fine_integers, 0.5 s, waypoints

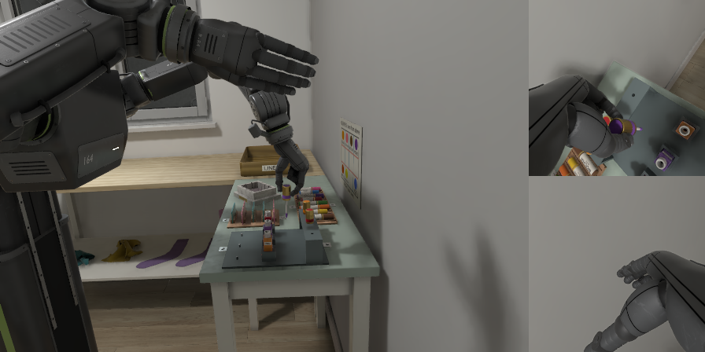R 522 -240 435, 72 66 -20, 61 -74 -29, 81, tips 13 -10 103, 18 89 104, 3 90 105, -11 90 102, -24 88 86. L 524 36 160, -30 12 -95, -91 27 32, 8, tips 13 -26 105, 13 -56 105, 6 -37 54, -8 -35 48, -18 -35 44. Base. Camera 508 -695 398, -4 96 -27, 100 3 -6
52171,-24041,43463,-19895,-4533,-14464,8060,1252,-1036,10329,1775,8899,10427,330,8962,10528,-1055,8990,10218,-2364,8785,8576,52401,3584,15985,17599,-23601,-4100,756,1265,-2618,10453,1274,-5560,10492,556,-3709,5376,-813,-3513,4841,-1822,-3505,4401,0,0,0

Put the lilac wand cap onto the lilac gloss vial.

52206,-24077,43455,-19909,-4532,-14475,8060,1252,-1034,10330,1776,8898,10428,330,8961,10529,-1056,8989,10218,-2364,8784,8576,47443,6616,15894,23252,-17449,-2596,0,1281,-3345,10251,1377,-4807,10302,553,-3710,5368,-817,-3524,4822,-1789,-3420,4457,-8,13,1
